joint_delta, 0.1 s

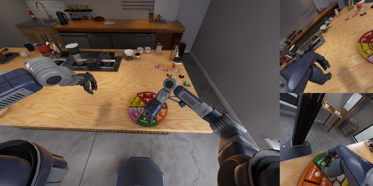R joints 35 57 -76 90 93 -96 -79, 374 -69 991, 0 0 -100, -67 74 0, 15, tips 15 31 125, 24 61 125, 6 61 125, -10 40 65, -21 39 58. L joints 78 100 -79 119 78 -67 45, 446 273 1152, 0 0 -100, -100 1 0, 15, tips 15 -32 125, 24 -62 126, 6 -61 125, -9 -40 66, -21 -39 59. Torso joints 674. Base. Camera 111 3 1532, 65 2 -76, 3 -100 0

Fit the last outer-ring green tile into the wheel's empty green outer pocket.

R491539524517540483536500t500501500i500501500m500500500r500500500l500500500 L500500501500501500500500t500500500i500500500m500500500r500500500l500500500 B500500500
